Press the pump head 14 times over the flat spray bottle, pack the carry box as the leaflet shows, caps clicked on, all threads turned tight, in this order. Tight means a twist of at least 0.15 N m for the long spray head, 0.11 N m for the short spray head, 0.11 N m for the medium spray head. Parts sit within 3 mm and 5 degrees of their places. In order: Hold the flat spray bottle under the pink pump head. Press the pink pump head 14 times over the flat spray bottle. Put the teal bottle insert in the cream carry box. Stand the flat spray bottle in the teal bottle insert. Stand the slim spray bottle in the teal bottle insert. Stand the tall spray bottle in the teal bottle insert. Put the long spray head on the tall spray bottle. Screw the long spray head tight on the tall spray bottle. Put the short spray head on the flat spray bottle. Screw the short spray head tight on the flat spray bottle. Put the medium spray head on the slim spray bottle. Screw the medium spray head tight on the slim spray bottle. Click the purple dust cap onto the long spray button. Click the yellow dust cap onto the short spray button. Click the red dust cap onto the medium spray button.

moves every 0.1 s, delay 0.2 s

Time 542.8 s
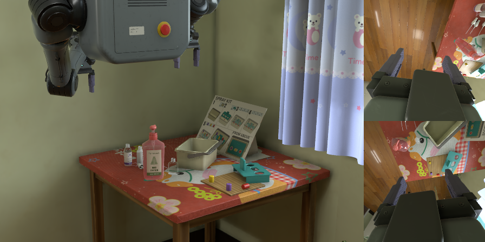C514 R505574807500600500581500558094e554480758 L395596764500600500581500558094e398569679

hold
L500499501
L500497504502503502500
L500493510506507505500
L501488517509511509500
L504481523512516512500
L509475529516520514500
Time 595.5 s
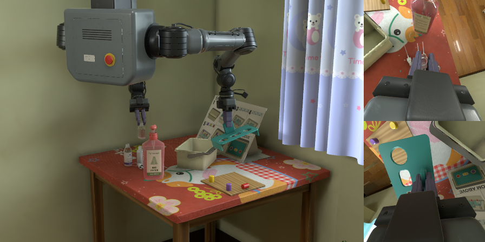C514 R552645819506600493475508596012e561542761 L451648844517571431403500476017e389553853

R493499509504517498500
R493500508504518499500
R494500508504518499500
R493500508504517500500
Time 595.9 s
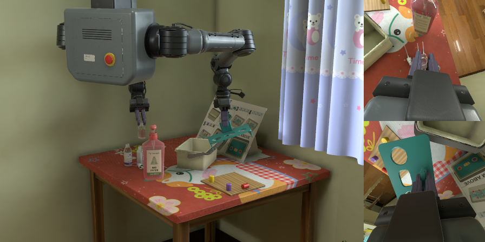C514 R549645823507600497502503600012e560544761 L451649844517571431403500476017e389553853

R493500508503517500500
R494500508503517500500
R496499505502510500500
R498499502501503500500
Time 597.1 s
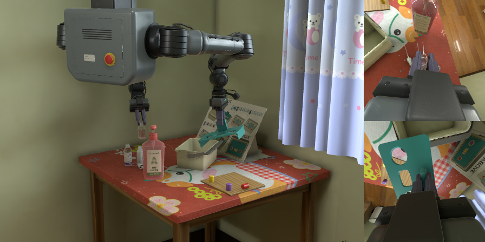C514 R544645828506600502542495591012e559548762 L451649844517571431403500476017e389553853

R493500509504518501500
R493499509504518501500
R493500508504517501500e498502502
R494500509504517501500
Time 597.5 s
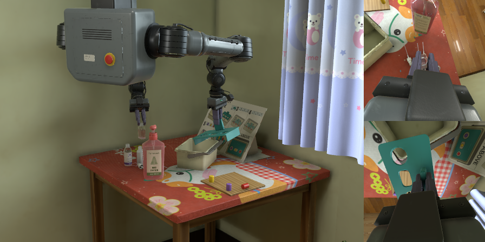C514 R541645832506600507565491575012e558550763 L451649844517571431403500476017e389553853

R494500508504518501500
R493500508503518501500
R493501508503517501500
R493502509504517502500
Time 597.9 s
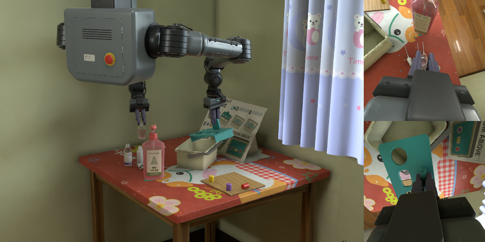C514 R538645836507599511583488554012e557552764 L451649844517570431403500476017e389553853

R493503509504518502500
R493504508504518502500
R493504508504517502500
R493505508504517503500
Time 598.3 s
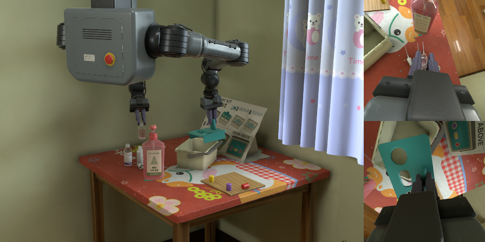C514 R535646839508599514594488532012e555555765 L451649844517571431403500476017e389553853

R493506509504517503500
R493506509504518503500
R493506508504518503500e496506502
R493506508505517503500
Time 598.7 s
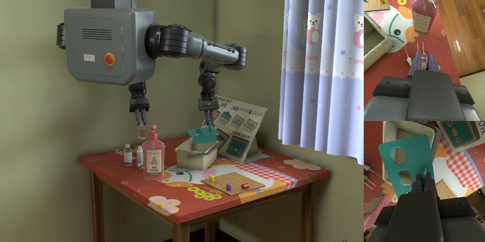C514 R532649843508598518600492501012e553560766 L451649844517571431403500476017e389553853

R493507509505517503500
R494510508504517504500
R495519507503514503500
R496528505503510502500
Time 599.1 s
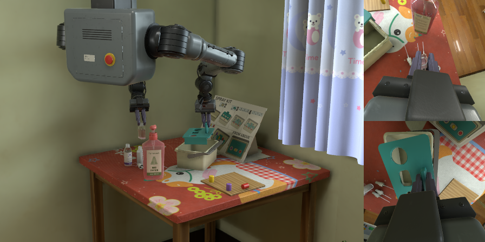C514 R529653847508597523597498474012e551564767 L451649844517571431403500476017e389553853

R497530503502506501500
R499526500
R500518500
R500511500
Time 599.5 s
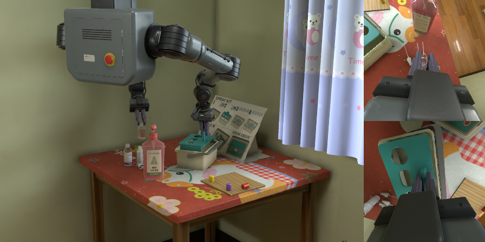C514 R528665848509597524593500464012e546571767 L451649844517571431403500476017e389553853

R501506500
hold
R500500500
hold
